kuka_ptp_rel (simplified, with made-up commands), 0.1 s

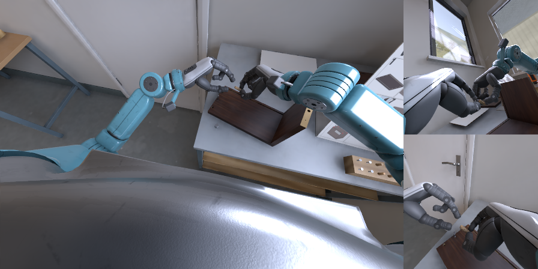R joints 58 44 -59 130 40 -65 83, 463 -50 906, -5 57 -82, 100 9 0, 0, tips 17 36 107, 19 53 108, 7 45 64. L joints 22 22 -25 114 93 -37 -32, 457 -6 936, 9 -88 -47, -54 36 -76, 7, tips 15 -31 124, 15 -62 125, 6 -44 74. Torso joints 236. Base. Head 12 69. Camera 152 11 1264, 35 7 -93, 21 -98 0

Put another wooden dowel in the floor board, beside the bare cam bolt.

L: PTP_REL {A1 0.02, A2 -0.03, A3 -0.33, A4 0.23, A5 -0.94, A6 0.39, A7 0.46}
L: GRIP(7.8)
